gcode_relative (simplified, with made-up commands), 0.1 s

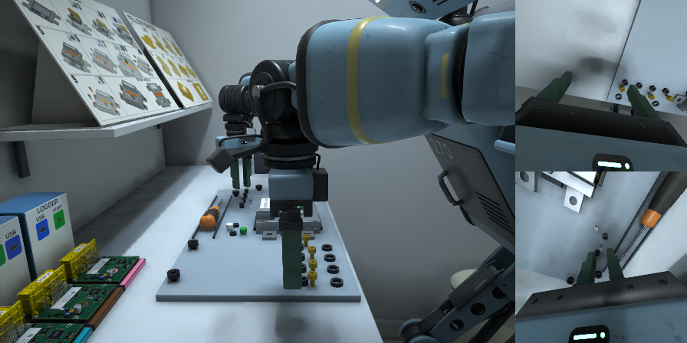R 565 -123 70, 0 0 -100, 79 61 0, 21. L 447 327 93, 0 0 -100, 1 -100 0, 101. Base. Camera 451 759 308, 8 -97 -23, -100 -7 -4

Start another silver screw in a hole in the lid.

T1 G91 G1 X0.0 Y0.0 Z-3.0
